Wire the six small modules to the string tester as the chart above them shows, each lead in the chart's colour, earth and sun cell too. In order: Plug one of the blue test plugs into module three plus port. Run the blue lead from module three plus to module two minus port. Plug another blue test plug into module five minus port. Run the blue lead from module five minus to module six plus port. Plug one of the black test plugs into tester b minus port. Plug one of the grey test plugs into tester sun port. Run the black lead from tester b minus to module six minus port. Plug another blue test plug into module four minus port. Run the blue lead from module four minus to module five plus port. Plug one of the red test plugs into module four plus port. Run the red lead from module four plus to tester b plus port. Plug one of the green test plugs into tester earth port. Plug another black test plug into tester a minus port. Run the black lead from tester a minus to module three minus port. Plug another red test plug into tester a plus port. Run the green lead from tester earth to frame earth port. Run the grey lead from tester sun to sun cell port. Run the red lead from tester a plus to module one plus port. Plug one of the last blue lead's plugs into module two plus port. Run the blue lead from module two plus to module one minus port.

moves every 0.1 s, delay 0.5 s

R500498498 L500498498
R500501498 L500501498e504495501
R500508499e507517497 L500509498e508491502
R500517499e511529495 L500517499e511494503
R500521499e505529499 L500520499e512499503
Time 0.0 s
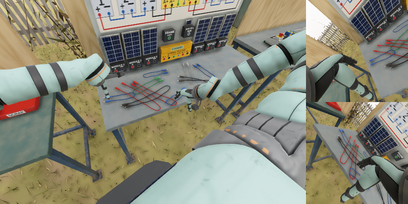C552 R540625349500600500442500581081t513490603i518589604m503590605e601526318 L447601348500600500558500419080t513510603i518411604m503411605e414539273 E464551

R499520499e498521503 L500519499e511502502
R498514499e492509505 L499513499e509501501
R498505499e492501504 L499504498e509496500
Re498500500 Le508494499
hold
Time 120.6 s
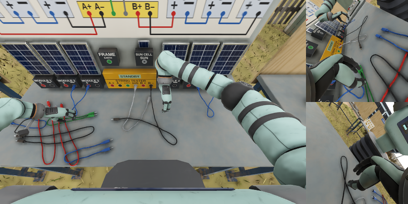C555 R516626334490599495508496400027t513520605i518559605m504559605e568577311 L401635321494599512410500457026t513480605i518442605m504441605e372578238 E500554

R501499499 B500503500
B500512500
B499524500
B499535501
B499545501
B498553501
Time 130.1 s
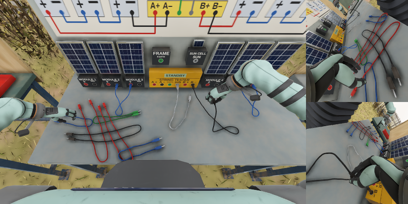C555 R574621338520597513402520500009t513527605i518548605m503548605e625575273 L401635321494599512410500457026t513480605i518442605m504441605e372578238 E500554

B501469500
B501460500
B501452500
B501446500
B502441500
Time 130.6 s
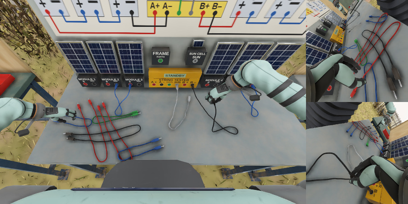C555 R574621338521597513402521500009t513527605i518548605m503548605e626575273 L402636321495599512410500457026t513480605i518442605m504441605e373577238 E500554

B502437500
B502434500
B502434500
B501436500
B501439500
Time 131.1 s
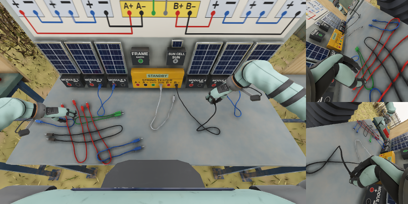C555 R574621338520597513402520500009t513527605i518548605m503548605e622575273 L401635321494599512410500457026t513480605i518442605m504441605e368577238 E500554

B502443500
B501450500
B501458500
B501466500
B501476500
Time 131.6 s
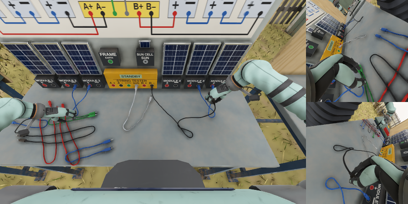C555 R573621338520597513402520500009t513527605i518548605m503548605e620575273 L400635321494599512410499457026t513480605i518442605m504441605e367578238 E500554

B500487500
hold
hold
hold
hold
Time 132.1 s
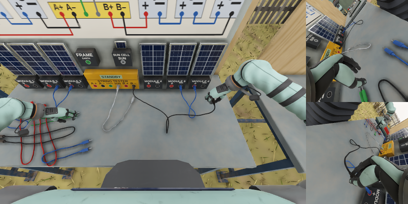C555 R573621338520597513402520500009t513527605i518548605m503548605e622575273 L400635321494599512410499457026t513480605i518442605m504441605e369578238 E500554

hold
hold
hold
hold
Ri499486494
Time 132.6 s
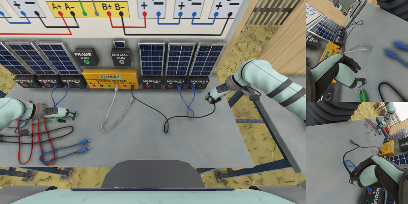C555 R574621338520597513402521500009t513527605i518548605m503548605e626575273 L401635321494599512410500457026t513480605i518442605m504441605e373578238 E500554

hold
R500501502
R500507510
R500514520
R500520530
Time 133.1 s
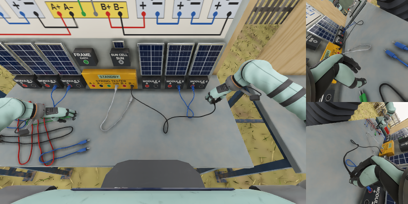C555 R573621338520597513402520500009t513527605i518548605m503548605e624575273 L401635321494599512410500457026t513480605i518442605m504441605e371578238 E500554

R500523535
R499523536500500499500
R499520534
R500514529
R500508521
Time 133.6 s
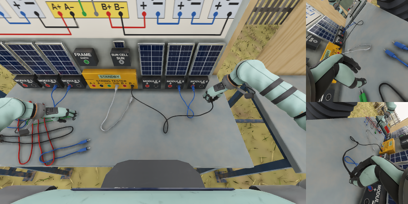C555 R573626345520597513402520500008t513527605i519548605m503548605e622578277 L401635321494599512410500457026t513480605i518442605m504441605e372578238 E500554

R501503513
R501500507
R501498503
hold
hold
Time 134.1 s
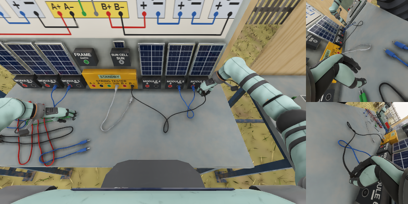C555 R573637362520597511402520500008t513527605i519548605m503548605e607583290 L401635321494599512410500457026t513480605i518442605m504441605e372577237 E500554

R500499499
hold
hold
R501499499
hold
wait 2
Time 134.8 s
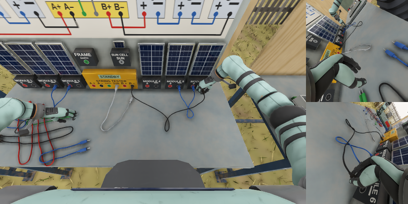C555 R573638366521597512402521500008t513527605i519548605m503548605e603583293 L401635321494599512410500457026t513480605i518442605m504441605e372577238 E500554

R501498501499501500500
R501498502498501500500
R501499503498501500500
R500499504
R500498504
R501498502
R501498502
R501498502
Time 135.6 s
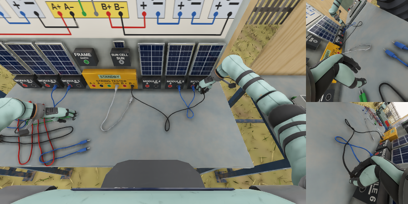C555 R573638367521597511402521500008t513527605i519548605m503548605e602583295 L401635321494599512410500457026t513480605i518442605m504441605e372577238 E500554

R501499502
R501499503
R501498504
R501499499
hold
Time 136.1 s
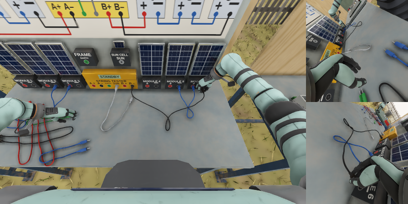C555 R573638369521597509402521501008t513527605i519548605m503548605e600582297 L401635321494599512410500457026t513480605i518442605m504441605e372577238 E500554

R501499498
hold
hold
hold
R500498499t504521492m501492496
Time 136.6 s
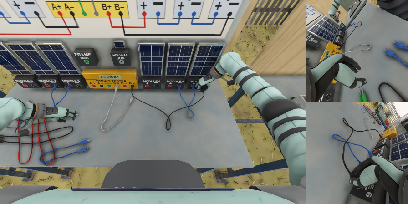C555 R573638370521597510402521501009t512527605i519548605m503549605e599582298 L401635321494599512410500457026t513480605i518442605m504441605e372577238 E500554

R500498500
R501498501
R501498502
Ri498486494m500493497
hold
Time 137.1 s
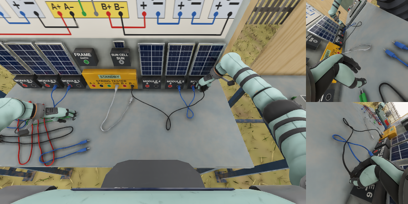C555 R573638370521597510402521501009t512527605i519548605m503549605e599582297 L401635321494599512410500457026t513480605i518442605m504441605e372577237 E500554

hold
R501499501t501511497i498493498m500496499
R501499502t499500500i499500500m500499500
R501498502t500499500i500501500m500501500
Rt500498500i501501500m500501500
